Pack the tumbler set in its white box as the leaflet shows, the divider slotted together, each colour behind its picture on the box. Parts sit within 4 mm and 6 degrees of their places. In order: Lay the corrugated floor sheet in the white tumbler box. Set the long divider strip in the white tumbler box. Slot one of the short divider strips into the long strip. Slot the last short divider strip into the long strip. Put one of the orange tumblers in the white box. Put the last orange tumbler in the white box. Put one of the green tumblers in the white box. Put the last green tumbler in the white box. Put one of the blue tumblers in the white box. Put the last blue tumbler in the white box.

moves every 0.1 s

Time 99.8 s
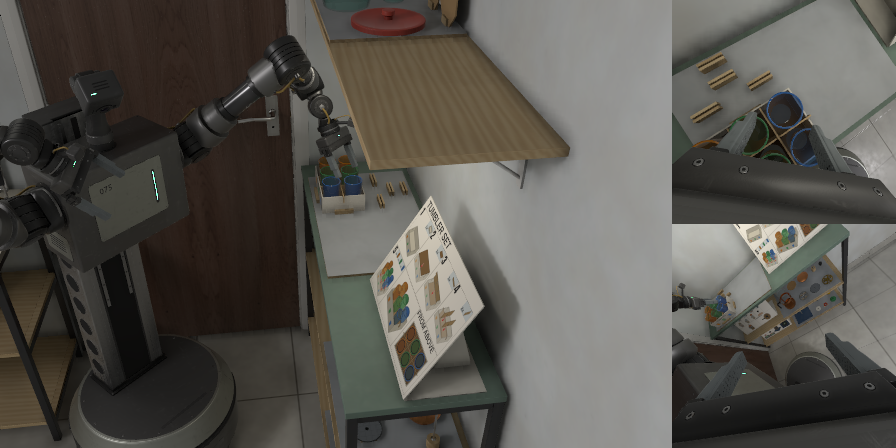C535 R375691553565573522494534406110e306663483 L506753686538588471439500421074e464652663

L460483525500500501529
L458483526
L459484525
L462485523
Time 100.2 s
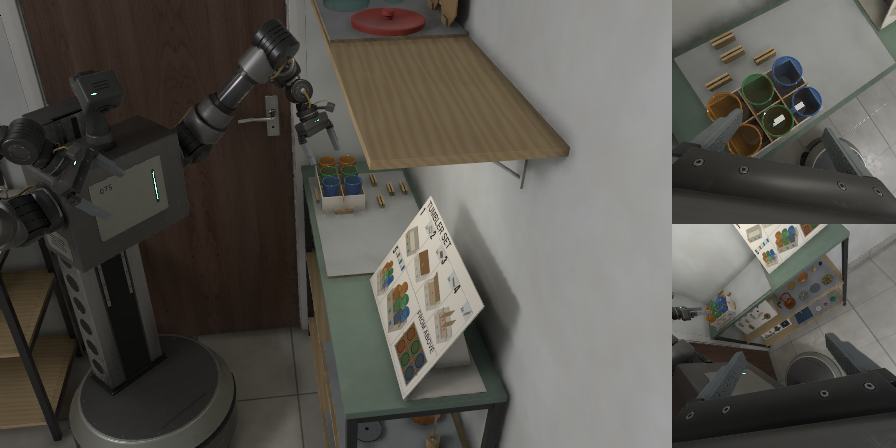C535 R375691553565573522494534406110e306663483 L488745698538588472439500421110e456645671

L469488519
L477492514
L485495509
L492497505500500500500
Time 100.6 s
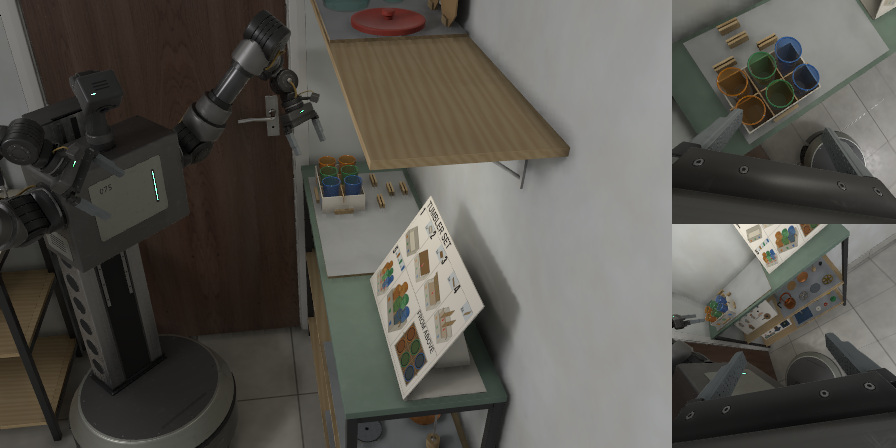C535 R375691553565573522494534406110e306663483 L477741704537588471439500421110e451641676

L496499502
hold
hold
hold
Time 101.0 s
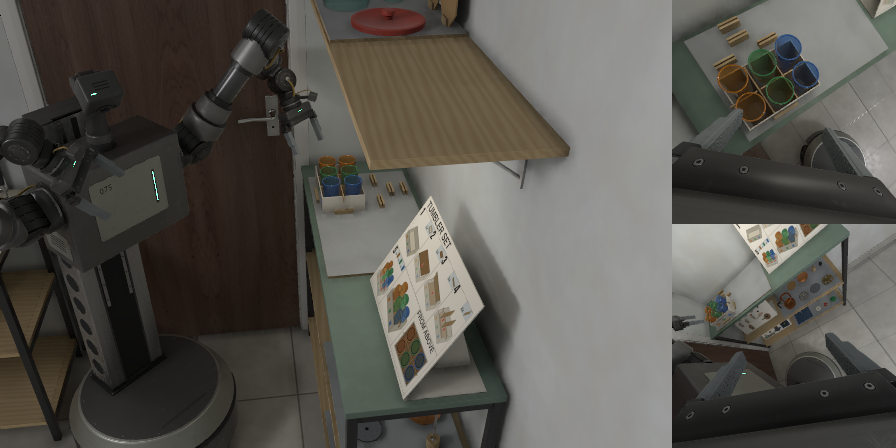C535 R375691553565573522494534406110e306663483 L476741705537588471439500421110e451641676

hold
hold
hold
hold
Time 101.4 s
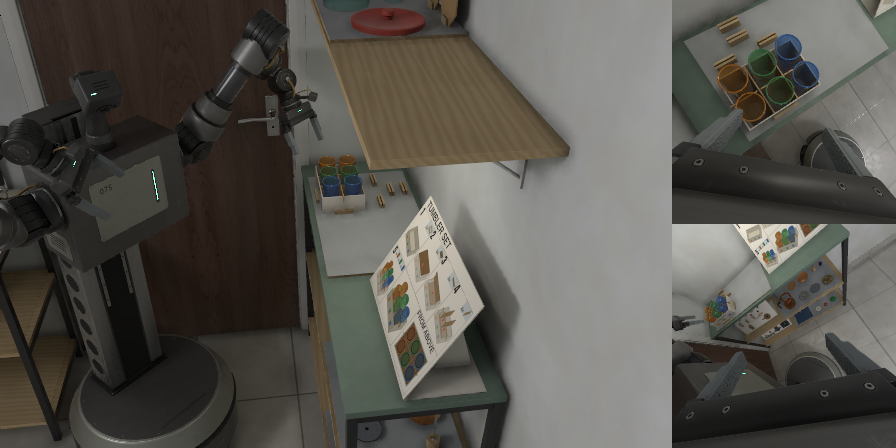C535 R375691553565573522494534406110e306663483 L476741705537588471439500421110e451641676

hold
hold
hold
hold
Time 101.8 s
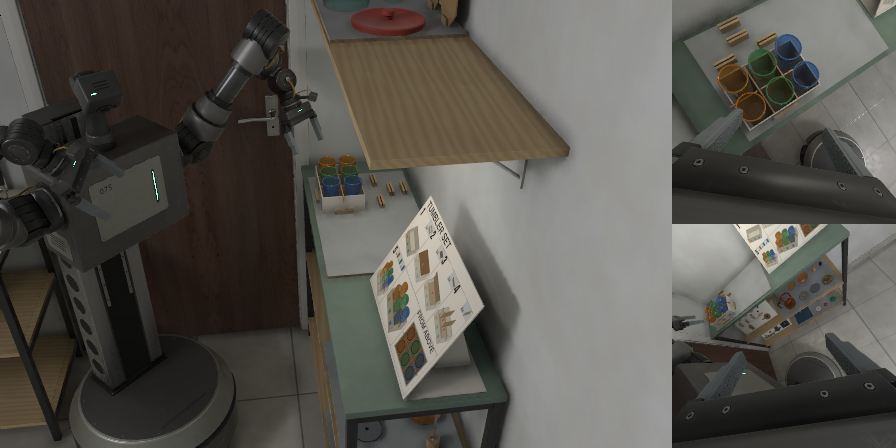C535 R375691553565573522494534406110e306663483 L476741705537588471439500421110e451641676

done
